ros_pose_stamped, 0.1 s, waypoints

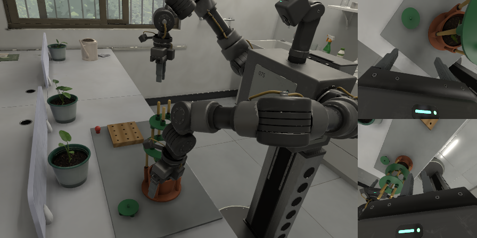R 488 -207 419, 0 1 -100, -64 -77 -1, 22. L 576 96 176, 10 -19 -98, -87 -50 1, 94. Base. Camera 814 666 773, -38 -78 -49, -92 39 8
right_pose: {position: {x: 0.4880, y: -0.2073, z: 0.4188}, orientation: {x: -0.941, y: 0.337, z: 0.000, w: 0.004}}
right_gripper: {position: 0.0215}
left_pose: {position: {x: 0.5756, y: 0.0965, z: 0.1756}, orientation: {x: 0.860, y: -0.497, z: 0.094, w: 0.059}}
left_gripper: {position: 0.0943}
base: {forward: 0.0000, left: 0.0000, turn_left: 0.000}

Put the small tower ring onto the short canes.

right_pose: {position: {x: 0.4608, y: -0.2782, z: 0.3959}, orientation: {x: -0.940, y: 0.341, z: -0.002, w: 0.003}}
left_pose: {position: {x: 0.6472, y: 0.0563, z: 0.1062}, orientation: {x: 0.852, y: -0.494, z: 0.147, w: 0.087}}
base: {forward: 0.0010, left: 0.0000, turn_left: 0.000}
